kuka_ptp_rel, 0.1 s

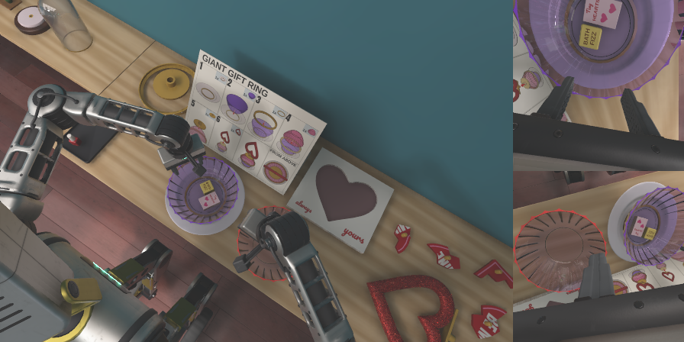R joints 104 62 -81 119 -66 92 -120, 356 -191 1033, 0 26 -97, -2 97 26, 0. L joints 92 30 -87 102 -88 93 -46, 424 83 931, 0 0 -100, -88 48 -1, 64. Torso joints 359. Base. Camera 242 -219 1741, 33 15 -93, 56 -83 6

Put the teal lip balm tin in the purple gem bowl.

R: PTP_REL {A1 0.03, A2 -0.01, A3 0.01, A4 0.03, A5 0.01, A6 0.01, A7 0.05}
L: PTP_REL {A1 -0.23, A2 4.27, A3 0.24, A4 1.55, A5 -0.09, A6 0.16, A7 -2.72}
